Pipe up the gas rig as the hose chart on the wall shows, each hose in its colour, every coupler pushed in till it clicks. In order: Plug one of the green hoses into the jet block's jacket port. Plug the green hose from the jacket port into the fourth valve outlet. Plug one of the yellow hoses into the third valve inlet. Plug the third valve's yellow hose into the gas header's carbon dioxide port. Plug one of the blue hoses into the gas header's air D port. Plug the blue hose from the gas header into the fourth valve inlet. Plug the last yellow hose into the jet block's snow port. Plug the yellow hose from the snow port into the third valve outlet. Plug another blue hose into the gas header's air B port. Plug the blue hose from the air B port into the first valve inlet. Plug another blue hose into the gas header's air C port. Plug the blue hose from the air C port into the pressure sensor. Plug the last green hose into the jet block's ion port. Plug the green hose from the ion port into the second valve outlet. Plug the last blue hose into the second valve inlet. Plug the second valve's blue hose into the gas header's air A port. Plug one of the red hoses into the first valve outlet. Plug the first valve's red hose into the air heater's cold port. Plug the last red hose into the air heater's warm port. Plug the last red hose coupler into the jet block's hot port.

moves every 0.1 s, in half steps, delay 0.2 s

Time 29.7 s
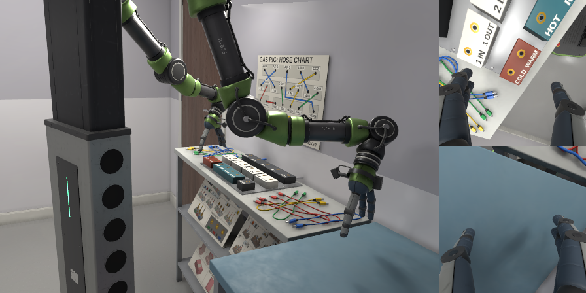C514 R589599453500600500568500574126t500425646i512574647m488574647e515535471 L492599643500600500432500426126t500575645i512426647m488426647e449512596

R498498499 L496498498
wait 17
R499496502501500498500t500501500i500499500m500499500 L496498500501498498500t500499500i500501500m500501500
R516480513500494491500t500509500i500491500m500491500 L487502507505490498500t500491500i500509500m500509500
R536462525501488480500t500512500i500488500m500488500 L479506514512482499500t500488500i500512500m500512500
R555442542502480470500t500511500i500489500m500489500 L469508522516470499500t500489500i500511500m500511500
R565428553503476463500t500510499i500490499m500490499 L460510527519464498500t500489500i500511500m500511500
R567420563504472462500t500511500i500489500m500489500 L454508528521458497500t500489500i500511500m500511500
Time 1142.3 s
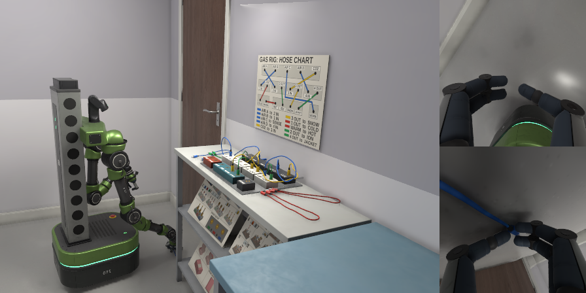C514 R424833807476579557405468504004t500488629i512512632m488507631e370731730 L334747870491594533587524456016t500517630i512484631m488484630e286733795

Rt500503499m500500499
Rt500502499
Rm500499499
hold
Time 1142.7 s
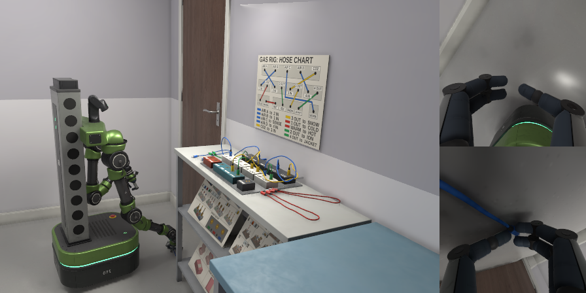C514 R424833807475579557406467505003t500490629i512512632m488508630e370731730 L334747870491594533587524456016t500517630i512484631m488484630e286733795

hold
hold
Rt500502499i500495498
Rt500506497i500492496m500497499
Rt500509494i500489494m500495497
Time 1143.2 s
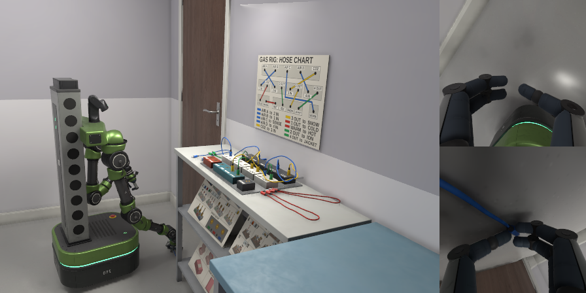C514 R424833807475579557406467505003t500490629i512512632m488507629e370731730 L334747870491594533587524456016t500517630i512484631m488484630e286733795

Rt500509494m500494497
R500494500i500488494
R498486499t500506497
R500470500t500504498i500489494m500499500
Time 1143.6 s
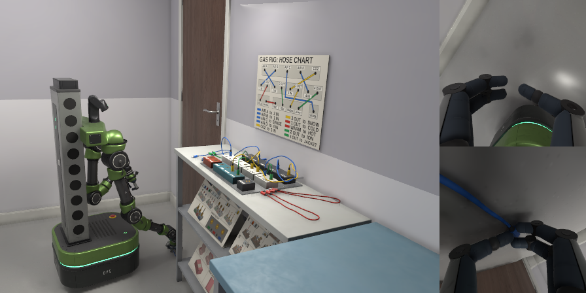C514 R424833807475579556406467505000t500493627i512512632m488502627e370731730 L334747870491594533587524456016t500517630i512484631m488484630e286733795

R500456500t500501500i500491495m500502501
R500448500t500500501i500492496m500503502
R500446500t500501501
R497460501t500502500
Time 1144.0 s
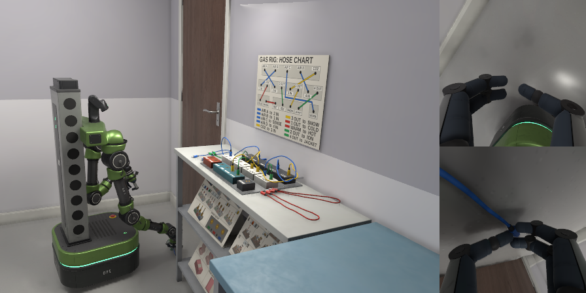C514 R424829806476579556406468504000t500492628i512512632m488503627e368732728 L334747870491594533587524456016t500517630i512484631m488484630e286733795

R499476502
hold
hold
R500498500
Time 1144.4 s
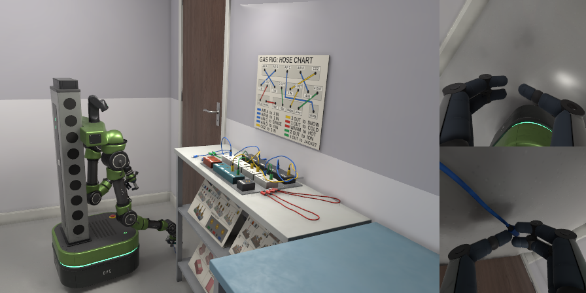C514 R424823807476579556406468504001t500490629i512512632m488505629e364733725 L334747870491594533587524456016t500517630i512484631m488484630e286733795

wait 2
R500518500
R500536500
R500550500
R500550500
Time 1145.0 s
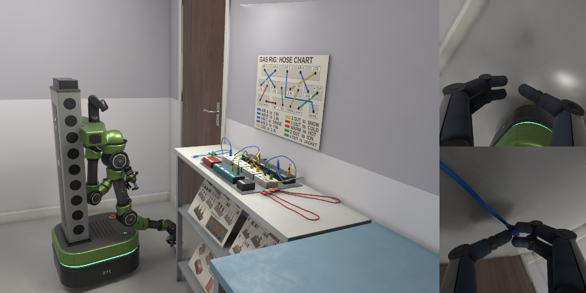C514 R424824807475579557406467504001t500490629i512512632m488505629e365733725 L334747870491594533587524456016t500517630i512484631m488484630e286733795

R501540498
R501528498
R501516498
hold
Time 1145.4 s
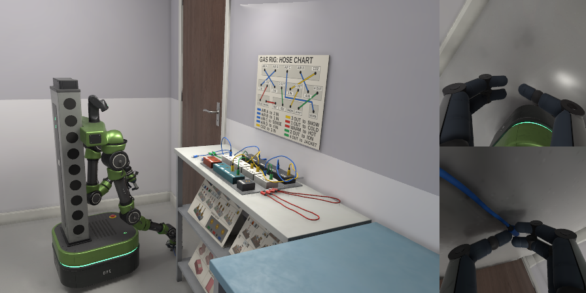C514 R424832807475579557406467504001t500490629i512512632m488505629e369732729 L334747870491594533587524456016t500517630i512484631m488484630e286733795

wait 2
Rt500502499i500494496
Rt500501500i500498499
Rt500499500i500501500m500501500
Rt500498500i500502500m500502500
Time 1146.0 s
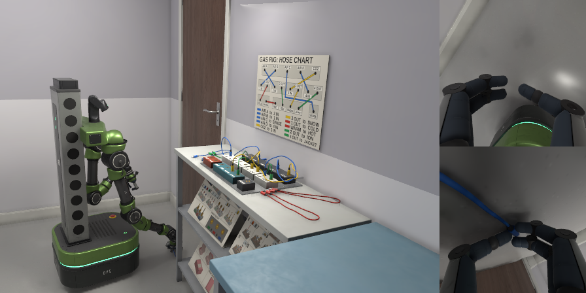C514 R424833806475579557406467504001t500490629i512512632m488505629e370731730 L334747870491594533587524456016t500517630i512484631m488484630e286733795

Rt500496500i500503500m500504500
Rt500495500i500504500m500505500
Rt500494500i500504499m500508501
Ri500502498m500507501
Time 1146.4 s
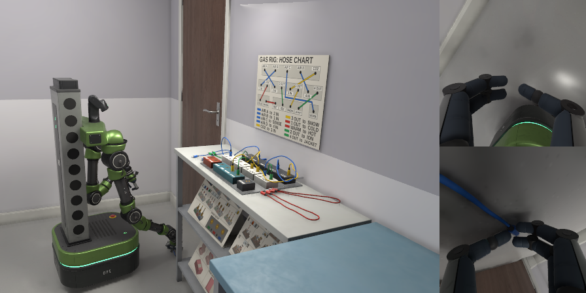C514 R424833806475579557406467504006t500488629i512514632m488507629e370731730 L334747870491594533587524456016t500517630i512484631m488484630e286733795

Rt500496501i500500499
Rm500503501
Rt500497501
hold
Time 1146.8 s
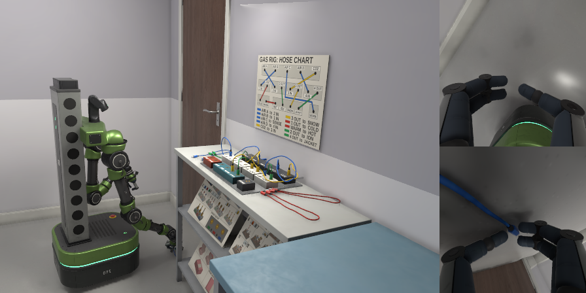C514 R424833807476579557406467504014t500484629i512517631m488514630e370731730 L334747870491594533587524456016t500517630i512484631m488484630e286733795

Rt500496502
R496498503503500495500
R495496504505500491500
R494496508505500491500
R494496508
R496498507
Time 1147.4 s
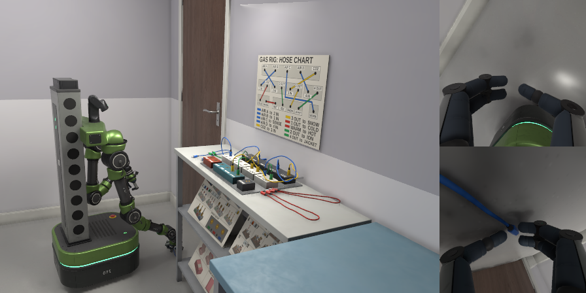C514 R424833807477579557405470504016t500482629i512516631m488515630e369732729 L334747870491594533587524456016t500517630i512484631m488484630e286733795

R498500504
Rt500500501
Rt500501500
hold
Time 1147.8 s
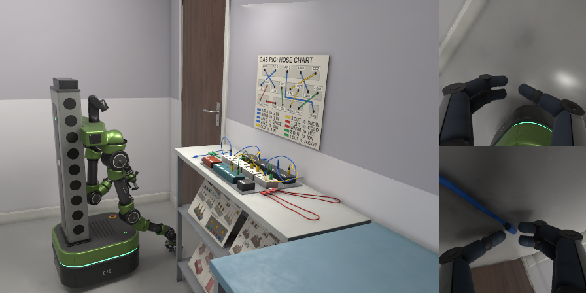C514 R423833808479579558404472504017t500481630i512516631m488515630e368732729 L334747870491594533587524456016t500517630i512484631m488484630e286733795

Rt500501500
Rt500501500
Rt500501500
Rt500506499i500494499m500495500
R500502500499500502500
R502502501498500504500t500506499
R502502501497500505500t500505500i500495500m500495500
R502502501497500505500t500499500i500500501m500495500
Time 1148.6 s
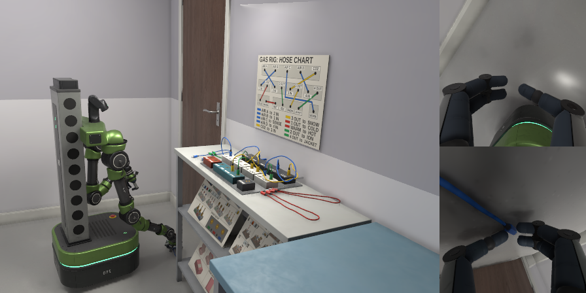C514 R423833808479579558404471504009t500486629i512513630m488512630e368732729 L334747870491594533587524456016t500517630i512484631m488484630e286733795

R502502501499500506500t500499500m500495500
R502502501t500501500i500499499m500498500
R502502501t500503499i500497499m500500499
R500502500499500502500
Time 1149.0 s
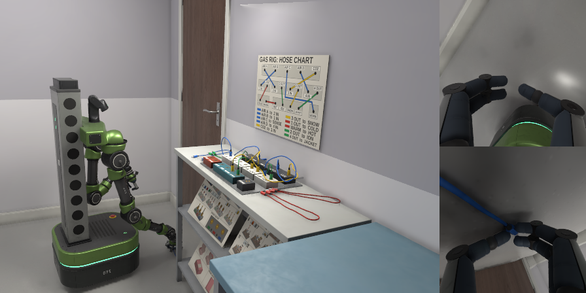C514 R424833808476579557405468504004t500488629i512512631m488507630e370731730 L334747870491594533587524456016t500517630i512484631m488484630e286733795

hold
hold
hold
hold
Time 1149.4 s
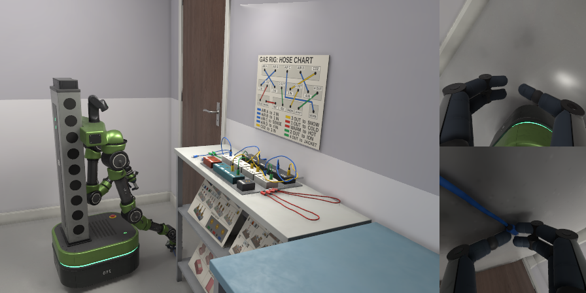C514 R424833808475578557406467504003t500489629i512512631m488507630e371731731 L334747870491594533587524456016t500517630i512484631m488484630e286733795

hold
Rt500504498i500494497m500499499
Rt500507496i500492496m500496498
Rt500509494i500490495m500494497
R500500500
R500494500t500507496i500489494
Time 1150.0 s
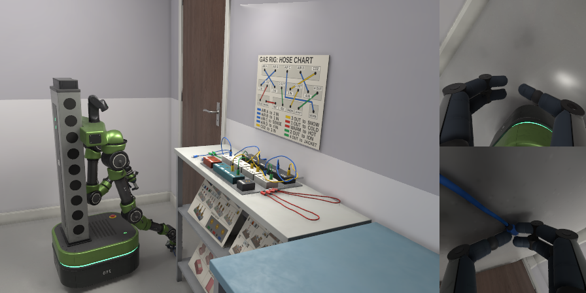C514 R424833808475579557406467504001t500491628i512512631m488506629e371731731 L334747870491594533587524456016t500517630i512484631m488484630e286733795

R500486500t500506498i500488494
R500470500
R500456500m500498499
R500446500i500487493
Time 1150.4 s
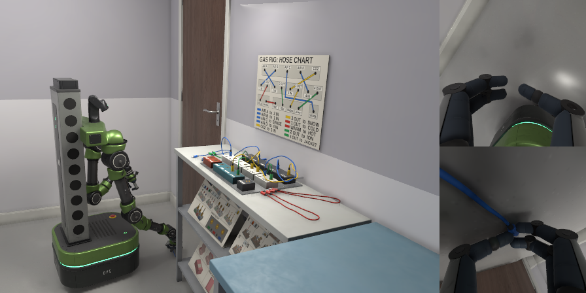C514 R424832808475579557406467504000t500493627i512512632m488502627e370732730 L334747870491594533587524456016t500517630i512484631m488484630e286733795

R498446499
R500458500
hold
hold
